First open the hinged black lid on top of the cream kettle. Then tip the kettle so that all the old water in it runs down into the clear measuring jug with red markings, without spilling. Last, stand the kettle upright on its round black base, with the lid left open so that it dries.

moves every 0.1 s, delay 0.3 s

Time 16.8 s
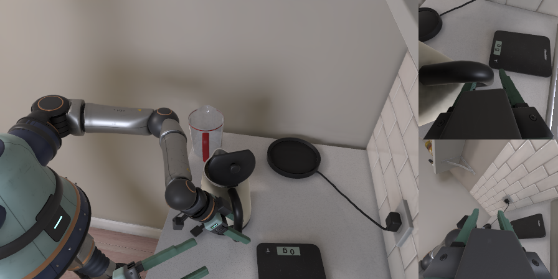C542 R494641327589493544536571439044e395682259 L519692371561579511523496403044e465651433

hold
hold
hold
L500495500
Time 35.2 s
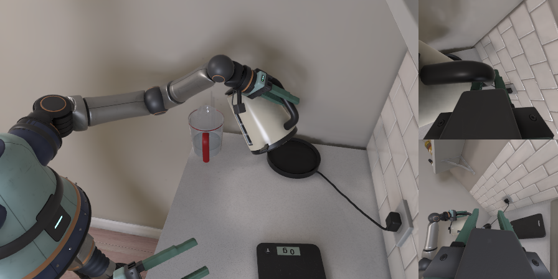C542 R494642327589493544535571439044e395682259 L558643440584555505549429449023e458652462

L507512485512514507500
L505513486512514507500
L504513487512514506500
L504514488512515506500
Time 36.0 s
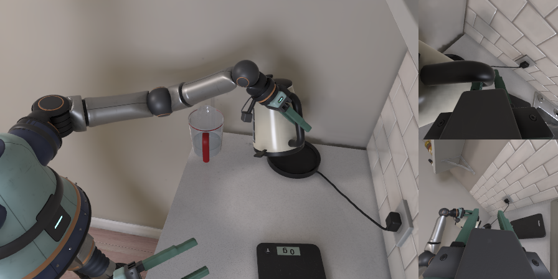C542 R494642327589493544535571439044e395682259 L565656428570570489530457415023e462646451

L499515495513515502500
L498516497513515502500
L498516497513516501500
L497516499512516499500
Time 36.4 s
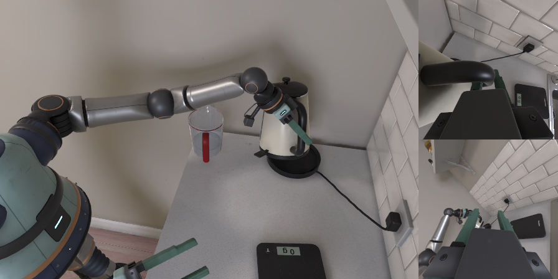C542 R494642327589493544535571439044e395682259 L566664424565575485510472405023e463646448

L496517500511516499500
L496518503510515499500
L496516503508513499500
L497512503506508499500
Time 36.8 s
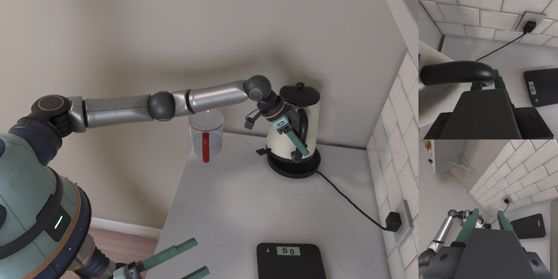C542 R494642327589493544535571439044e395682259 L565672423560577480487486402023e463649448

L499508502
L500503500
L500499500503500499500
hold
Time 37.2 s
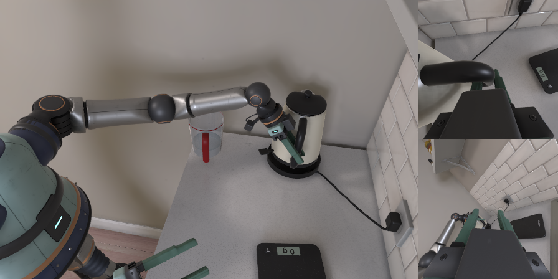C542 R494642327589493544535571439044e395682259 L564680424557578476471492405023e462652449

hold
L499496500503500498500
L499497500504500498500
L500498501
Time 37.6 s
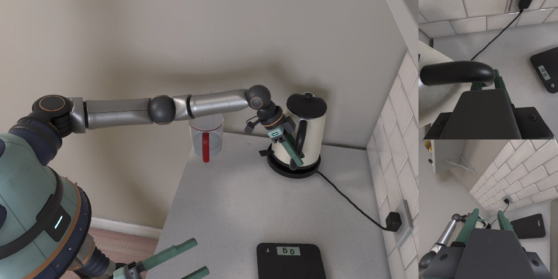C542 R494642327589493544535571439044e395682259 L565681424557579476471492405023e462652449

L502499502504498498500
L504501502503496498500
L504504503503496498500
L503505503503496498500
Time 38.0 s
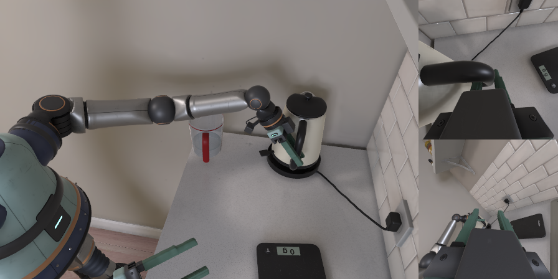C542 R494642327589493544535571439044e395682259 L565682424558578477471493405023e462652449

L501506502503497498500
L500506501
L500505501
L500501501
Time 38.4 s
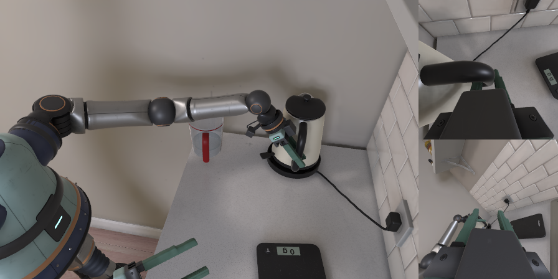C542 R494642327589493544535571439044e395682259 L567685425560577481477494403023e462654449

L499498500e500497502
hold
hold
hold
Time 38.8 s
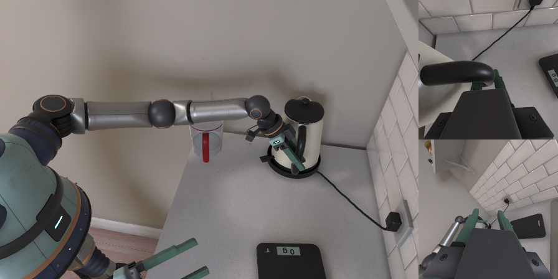C542 R494642327589493544535571439044e395682259 L567688425561577481477494403023e462655449

hold
hold
hold
hold
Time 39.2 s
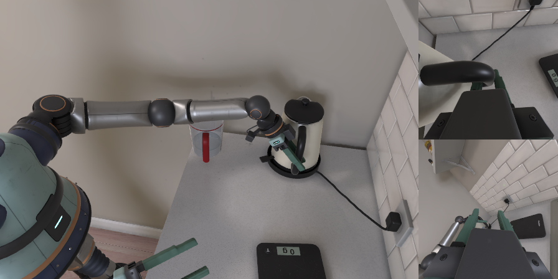C542 R494642327589493544535571439044e395682259 L567688425561577481477494403023e462655449

L500500500500500500527
L499500501
L494496502
L489495505502499500500
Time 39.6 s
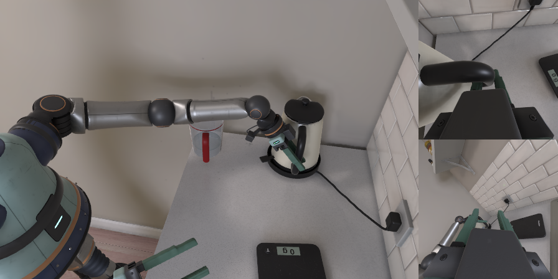C542 R494642327589493544535571439044e395682259 L567688425561577481477494403023e462654449

L481486508501499499500
L474477511500499497500
L472470515499499494500
L474467518499499492500
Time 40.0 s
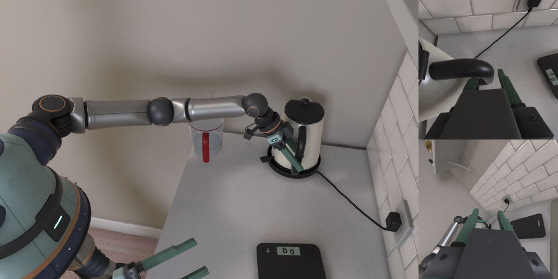C542 R494642327589493544536571439044e395682259 L564684426561577482478495403050e459656455

L480465523499499492500
L486465527499499492500
L494465531499499491500
L501466535499499491490e487490519
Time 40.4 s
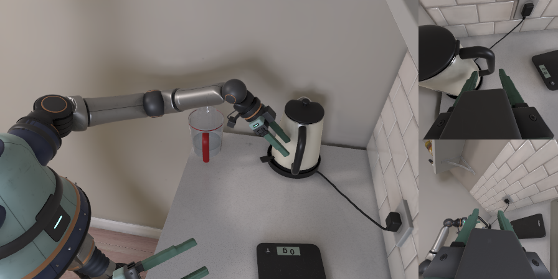C542 R494641327589493544536571439044e395682259 L552670432569570482479496402050e451658470

L509469536499499491500
L516474536499499491500
L523482533499499491500
L528491527499499492500
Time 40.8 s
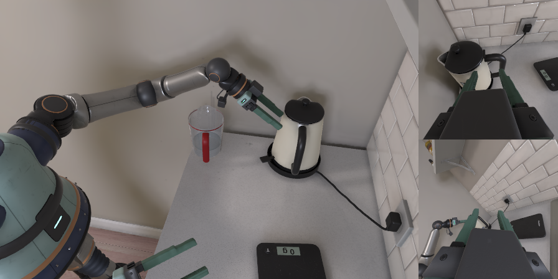C542 R494641327589493544536571439044e395682259 L550655447578560483480498402044e446654478

L524499514500499494500
L516503504500499496500
L508504500
hold
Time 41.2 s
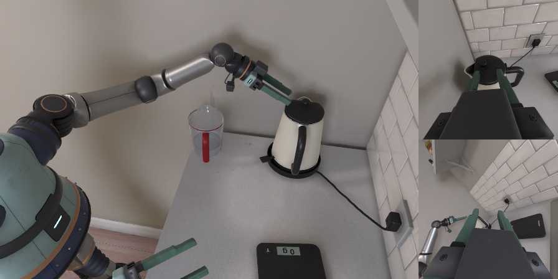C542 R494641327589493544536571439044e395682259 L560649460585549483481499402040e448653476

hold
hold
hold
hold
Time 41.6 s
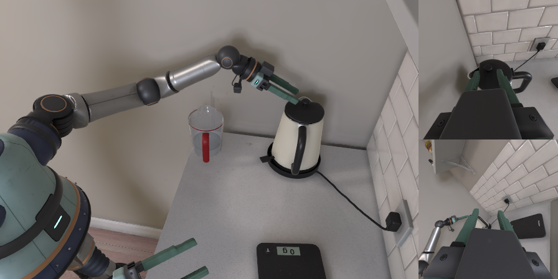C542 R494641327589493544536571439044e395682259 L563650460587547484482500402040e449653475

hold
L500501500
hold
hold
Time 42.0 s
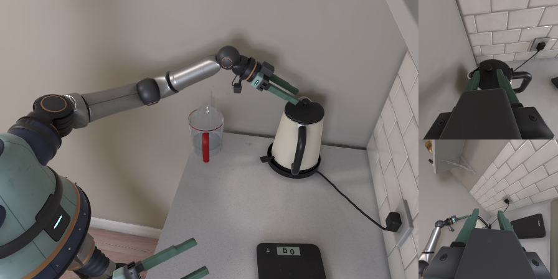C542 R494641327589493544536571439044e395682259 L563650460587547484482500402040e449653475

hold
L505502499
L510505498
L515508497
